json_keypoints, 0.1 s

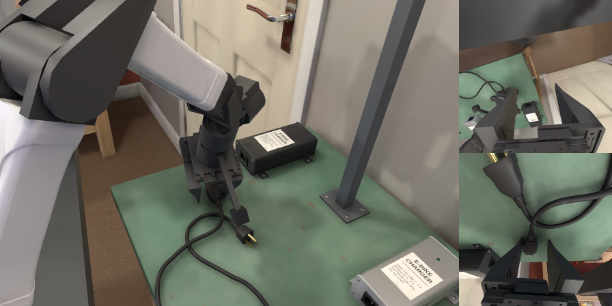R 394 -52 14, 1 40 -92, -100 7 3, 48. L 254 103 221, 6 0 -100, 7 100 1, 75. Camera 228 -526 525, 30 72 -63, 93 -36 4
{"right": {"points": [393.1, -99.2, 124.6, 427.5, -54.2, 13.5, 360.0, -49.2, 15.3]}, "left": {"points": [247.2, 102.5, 341.2, 257.6, 150.4, 221.9, 250.6, 55.7, 221.0]}}

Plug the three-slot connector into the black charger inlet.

{"right": {"points": [395.2, -97.9, 123.6, 415.8, -50.8, 13.5, 378.5, -48.0, 14.1]}, "left": {"points": [247.3, 102.6, 341.2, 257.7, 150.5, 221.8, 250.7, 55.7, 221.0]}}
